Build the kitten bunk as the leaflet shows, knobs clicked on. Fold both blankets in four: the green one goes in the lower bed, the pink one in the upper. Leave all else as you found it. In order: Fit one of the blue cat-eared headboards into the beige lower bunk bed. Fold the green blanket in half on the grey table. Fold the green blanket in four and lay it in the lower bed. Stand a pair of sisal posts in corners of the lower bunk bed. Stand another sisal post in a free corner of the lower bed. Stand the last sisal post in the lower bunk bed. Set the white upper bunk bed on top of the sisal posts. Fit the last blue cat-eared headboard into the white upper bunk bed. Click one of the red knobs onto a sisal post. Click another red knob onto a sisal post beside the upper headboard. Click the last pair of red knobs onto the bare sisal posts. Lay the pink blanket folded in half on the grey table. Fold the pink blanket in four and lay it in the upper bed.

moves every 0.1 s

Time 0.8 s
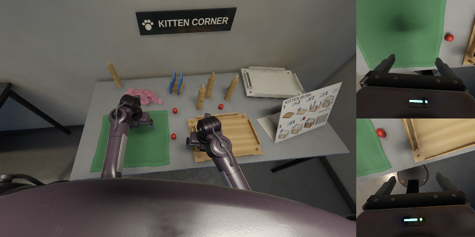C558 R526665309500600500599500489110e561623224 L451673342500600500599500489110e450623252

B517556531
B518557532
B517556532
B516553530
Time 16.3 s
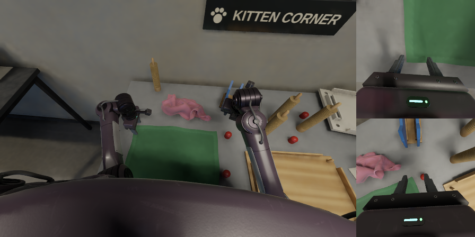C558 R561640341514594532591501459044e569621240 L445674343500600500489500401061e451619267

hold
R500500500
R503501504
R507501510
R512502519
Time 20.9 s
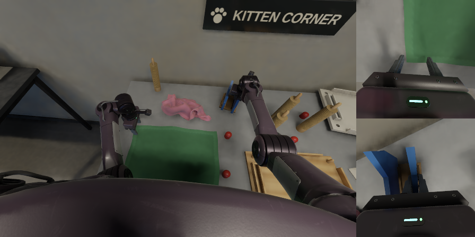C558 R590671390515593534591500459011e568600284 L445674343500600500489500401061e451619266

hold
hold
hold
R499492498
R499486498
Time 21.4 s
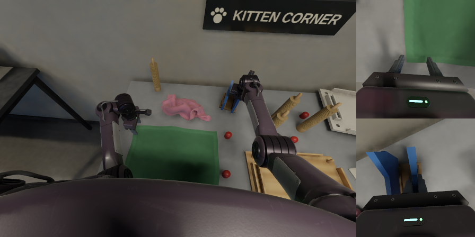C558 R590669390515593534591500459011e567601283 L445674343500600500489500401061e451619266

R500480498
R500477498
R499477495
R497479491
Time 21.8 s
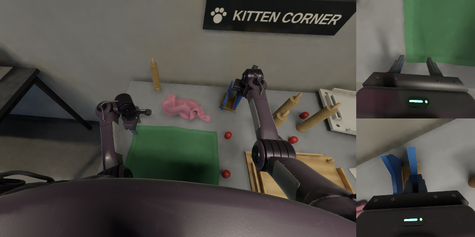C558 R589660389515593534591500459011e568603281 L445674343500600500489500401061e451619266

R496481487
R495483485
R496486487
R497490491
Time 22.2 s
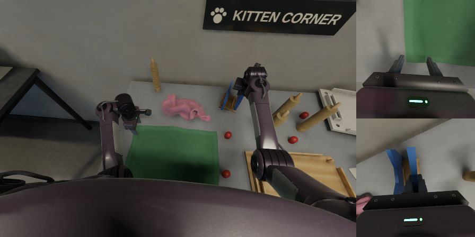C558 R588654384515593534591500459011e568608275 L445674343500600500489500401061e451619266

R498495495
R499498498
hold
hold
B496502500
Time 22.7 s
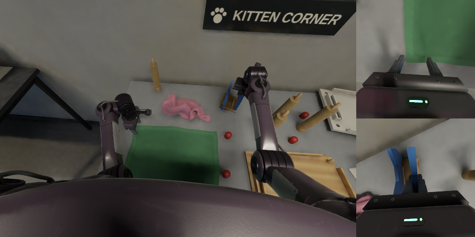C558 R587653383515593534591500459011e567608274 L445674343500600500489500401061e451619266

B486506500
B472512499
L498497495 B460518499
B453521499
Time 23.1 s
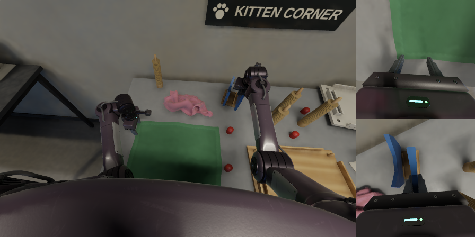C559 R586653382515593534591500459011e566609272 L444674342500600500489500401061e450619264

B451522500
B455520499
B464516499
R502502502 B477510499
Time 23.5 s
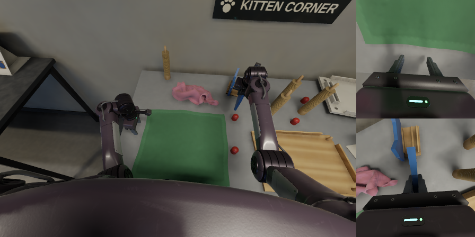C558 R588652384516593534591500459011e569608277 L445674344500600501489501401061e452619268

hold
hold
hold
hold
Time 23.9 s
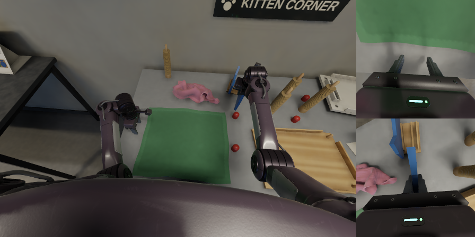C558 R587654384515593534591500459011e567608274 L445674343500600500489500401061e450619266

hold
hold
hold
hold
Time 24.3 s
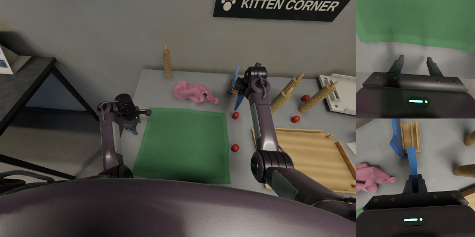C558 R587653383515593534591500459011e568609275 L445674343500600501489501401061e451619267

hold
hold
hold
Re506497502
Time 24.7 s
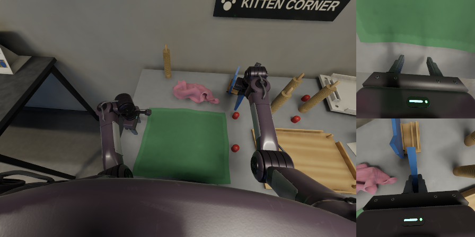C558 R587653383515593534591500459011e567608274 L445674343500600500489500401061e451619266

Re511496502
Re513494503
Re513493505
Re514492506
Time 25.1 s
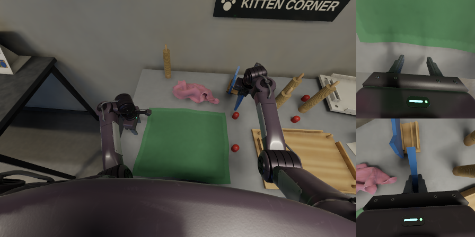C558 R587653383516593534591500459011e573607274 L445674343500600500489500401061e451619266

Re514490507
Re514488508
Re514487509
Re515486510
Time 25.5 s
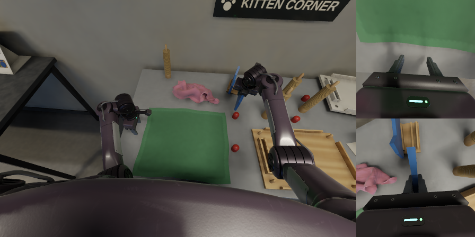C558 R587653383516593534591500459011e579603276 L445674343500600500489500401061e451619266

Re515484510
Re514482510
Re513481511
Re513481511
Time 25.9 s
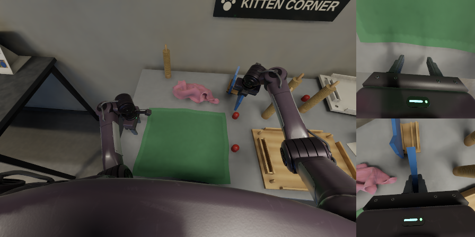C558 R587653383515593534591500459011e586596280 L445674343500600500489500401061e450619266

R500498497e511484508
R502498493500499500500e508492502
R504498487500498500500
R505499480500497500500
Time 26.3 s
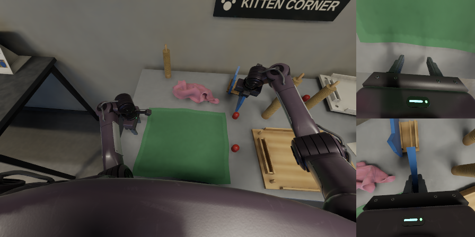C558 R588653380515593534592500460011e591593279 L445674343500600500489500401061e451619266

R508499473500496500500
R510500468500494500500
R512500465500494500500
R512500463500494500500
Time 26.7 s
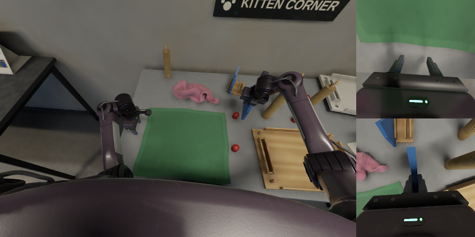C558 R592653367512593536595500467011e599597267 L445674343500600500489500401061e451619266

R512500462500494500500
R512500463500494500500
R512500463500493500500
R512500463499493500500
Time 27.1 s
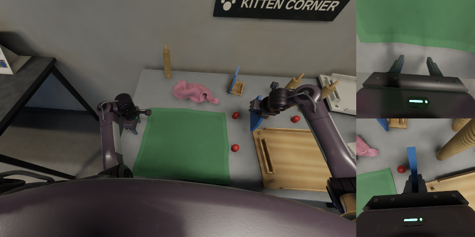C558 R598654351509593537597500477011e608598252 L445674343500600500489500401061e451619267

R512500463499494500500
R512500463500494501500
R512500462500494500500e520481464
R512500462500494500500
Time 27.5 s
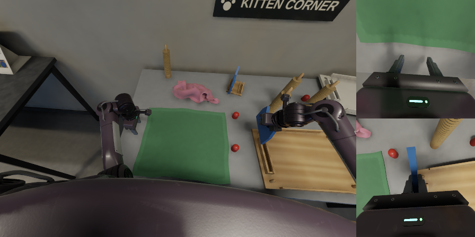C558 R603654335505593537599500487011e616591235 L445674343500600500489500401061e450619267

R510501462500495500500
R508503462500497500500
R506505463500498500500
R504506464
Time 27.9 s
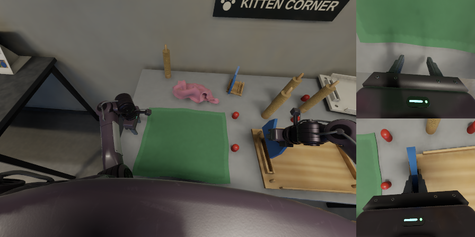C558 R607656319502593538600500493011e622580220 L445674344500600500489500401061e450619267

R503508467
R502510475
R500511484
R500510493
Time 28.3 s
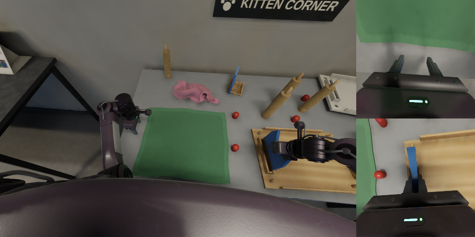C558 R608660308502593538600501493011e621577210 L445674344500600500489500401061e450619267

R500507498
hold
hold
hold
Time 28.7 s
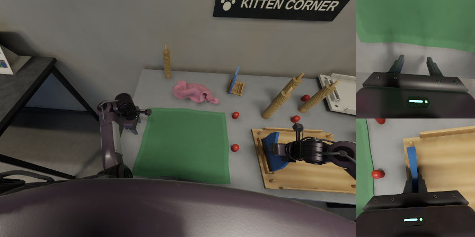C558 R608662308502593537600501493011e621577210 L445674344500600500489500401061e450619267

hold
hold
R498499499
hold
hold
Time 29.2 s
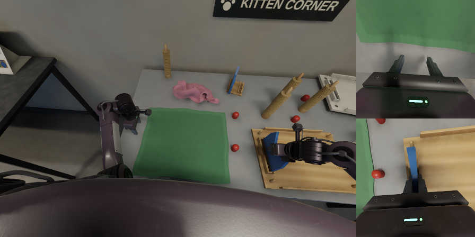C558 R608662308502593537600500493011e620577210 L445674344500600500489500401061e450619267

R498499500
R498500500
R497501500500500499500
R496501500
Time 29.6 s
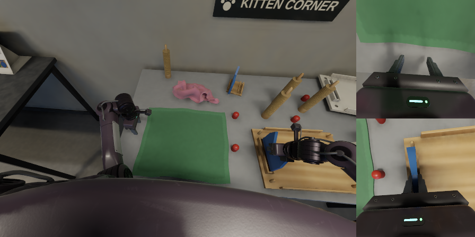C558 R607663308503593537600500493011e620578211 L445674344500600500489500401061e450619267

R497502501
R498503500
R499503499
R500503499
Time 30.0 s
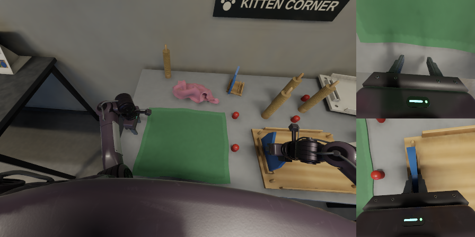C558 R607665309503593537600500493011e620579211 L445674344500600500489500401061e450619267

R499503499
R499503499
R499502499
R499501499
